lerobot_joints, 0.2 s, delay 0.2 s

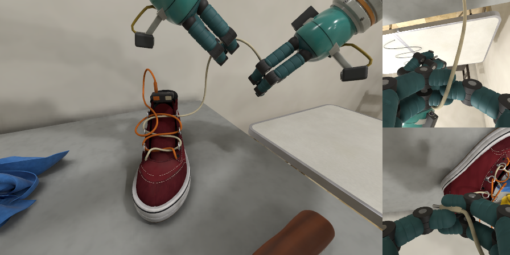R joints 85 86 -89 116 105 -28 -87, 478 -202 960, 36 56 -75, -63 74 25, 0, tips 0 0 123, 12 4 134, -12 -2 126. L joints 104 38 -90 90 119 -30 -123, 488 -142 1020, 8 -74 -67, 99 2 11, 0, tips 0 3 126, 12 1 128, -12 1 128. Torso joints 479. Base. Head -12 30. Camera 197 -19 1058, 85 -18 -50, -21 -98 0
{"right_j1.pos": 85.2, "right_j2.pos": 86.3, "right_j3.pos": -88.9, "right_j4.pos": 116.4, "right_j5.pos": 105.2, "right_j6.pos": -28.4, "right_j7.pos": -87.0, "right_grip.pos": 0, "right_thumb_x.pos": 0.0, "right_thumb_y.pos": 0.3, "right_thumb_z.pos": 123.1, "right_index_x.pos": 11.5, "right_index_y.pos": 3.5, "right_index_z.pos": 134.0, "right_middle_x.pos": -11.5, "right_middle_y.pos": -2.1, "right_middle_z.pos": 126.4, "left_j1.pos": 103.6, "left_j2.pos": 38.0, "left_j3.pos": -89.6, "left_j4.pos": 89.7, "left_j5.pos": 118.8, "left_j6.pos": -29.8, "left_j7.pos": -123.2, "left_grip.pos": 0, "left_thumb_x.pos": 0.0, "left_thumb_y.pos": 2.5, "left_thumb_z.pos": 126.3, "left_index_x.pos": 11.5, "left_index_y.pos": 0.7, "left_index_z.pos": 128.4, "left_middle_x.pos": -11.5, "left_middle_y.pos": 0.7, "left_middle_z.pos": 128.4, "t1.pos": 479.2, "forward.pos": 0.0, "left.pos": 0.0, "turn_left.pos": 0.0, "pan.pos": -12.0, "tilt.pos": 30.1}

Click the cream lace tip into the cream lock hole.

{"right_j1.pos": 88.9, "right_j2.pos": 76.6, "right_j3.pos": -94.0, "right_j4.pos": 112.4, "right_j5.pos": 98.3, "right_j6.pos": -31.3, "right_j7.pos": -76.5, "right_grip.pos": 0, "right_thumb_x.pos": 0.0, "right_thumb_y.pos": 7.0, "right_thumb_z.pos": 119.1, "right_index_x.pos": 11.5, "right_index_y.pos": -12.9, "right_index_z.pos": 119.6, "right_middle_x.pos": -11.5, "right_middle_y.pos": -9.8, "right_middle_z.pos": 122.5, "left_j1.pos": 103.4, "left_j2.pos": 38.0, "left_j3.pos": -89.7, "left_j4.pos": 89.7, "left_j5.pos": 118.8, "left_j6.pos": -29.7, "left_j7.pos": -123.2, "left_grip.pos": 0, "left_thumb_x.pos": 0.0, "left_thumb_y.pos": -9.5, "left_thumb_z.pos": 117.0, "left_index_x.pos": 11.5, "left_index_y.pos": 11.2, "left_index_z.pos": 121.3, "left_middle_x.pos": -11.5, "left_middle_y.pos": 11.3, "left_middle_z.pos": 121.3, "t1.pos": 479.8, "forward.pos": 0.0, "left.pos": 0.0, "turn_left.pos": 0.0, "pan.pos": -12.0, "tilt.pos": 30.2}
